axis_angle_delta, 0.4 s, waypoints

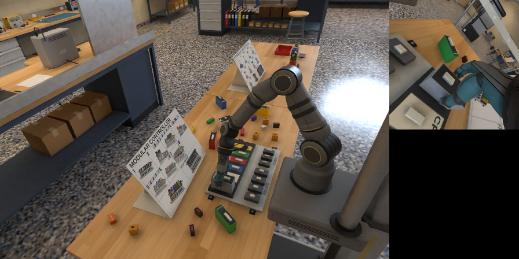R 392 73 76, 2 -1 -100, -1 100 -1, 58, tips 13 4 104, 18 75 105, 4 74 105. Base. Camera 121 745 889, 40 -70 -60, -89 -45 -7

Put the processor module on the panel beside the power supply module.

position: 1.3 -3.7 5.3; rotation: 0.03 0.03 -1.00 11.9; gripper: 6.3; thumb: 0.0 -0.3 0.0; index: 0.0 0.2 0.0; middle: 0.0 0.2 0.0
base: 0.0 0.0 0.0
